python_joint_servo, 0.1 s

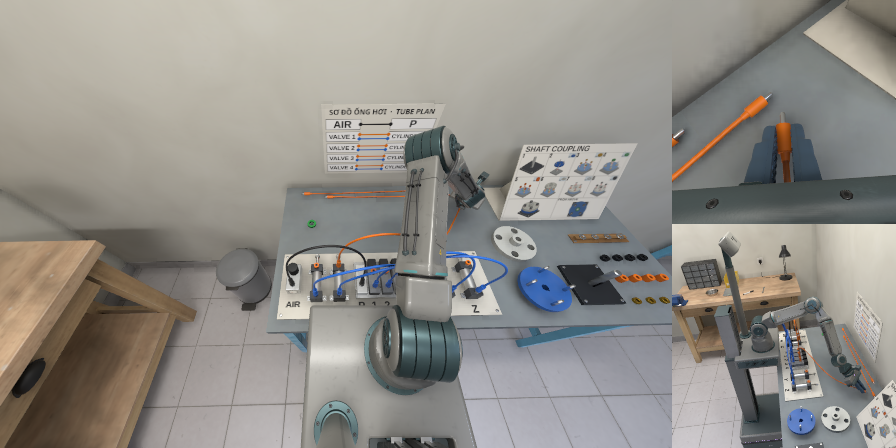R joints 6 64 -40 95 138 25 74, 634 -394 48, 55 -44 -71, -62 -78 1, 12. Torso joints 608. Base. Head 0 54. Camera -3 151 759, 58 0 -81, 0 -100 0
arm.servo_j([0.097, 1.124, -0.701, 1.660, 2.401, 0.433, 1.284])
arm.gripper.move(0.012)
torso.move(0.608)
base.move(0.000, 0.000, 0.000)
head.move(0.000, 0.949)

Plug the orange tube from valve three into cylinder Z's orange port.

arm.servo_j([0.240, 0.987, -0.557, 1.639, 1.987, 0.404, 1.393])
arm.gripper.move(0.000)
